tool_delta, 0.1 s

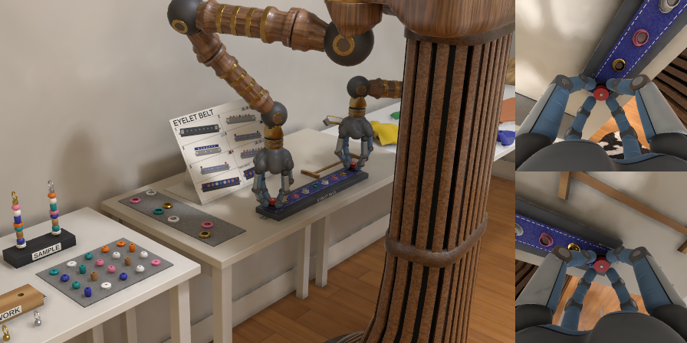R 359 888 2280, 0 100 -1, 91 0 41, 34, tips 0 -26 178, 27 0 179, 1 27 179, -27 1 179. L 57 888 1954, 0 100 0, 81 0 59, 35, tips 0 27 179, 28 1 179, 1 -28 179, -27 0 180. Base. Camera 942, 0 38 93, 100 -1 0

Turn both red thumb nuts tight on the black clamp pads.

R500500500500501481501t500499501i501500500m500500500r499499500 L500501500500500482501t500500500i501500500m499500500r500500500 B500500500
